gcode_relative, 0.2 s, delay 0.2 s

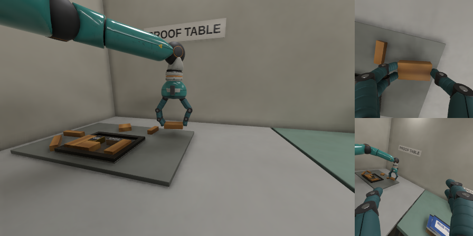R 355 -231 1268, 52 85 -7, 82 -47 33, 126, tips 0 -75 146, 12 74 147, -12 74 147. L 499 423 967, 0 2 -100, 64 -76 -2, 65, tips 0 42 146, 12 -40 147, -12 -39 147. Base. Head 46 13. Camera 173 67 1096, 68 70 -23, 72 -70 0

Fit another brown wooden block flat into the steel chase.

T2 G91 G1 X0.0 Y0.0 Z0.0 A0.0 B0.0 C0.0 S49.8
